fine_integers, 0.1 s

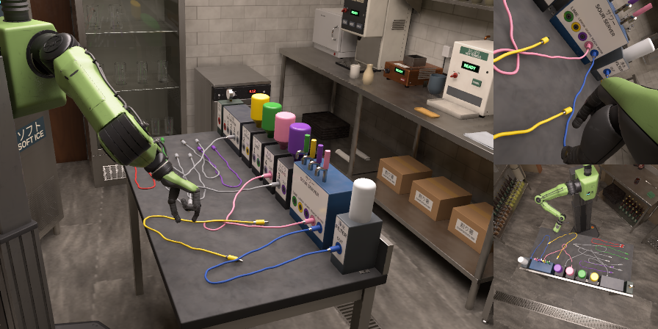R 209 -440 121, -26 -27 -92, 72 -70 0, 17, tips 15 25 124, 15 69 125, 6 43 74, -10 40 66. Base. Camera -654 -1250 845, 74 52 -42, 59 -81 4
20943,-43984,12084,27075,11470,-5331,1660,1531,2452,12399,1546,6904,12529,645,4321,7410,-991,4029,6629,0,0,0

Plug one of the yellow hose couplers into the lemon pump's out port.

21357,-44733,12035,27926,9415,-4362,1622,1516,2413,12388,1536,6917,12531,603,4325,7404,-1018,4034,6561,0,0,-1
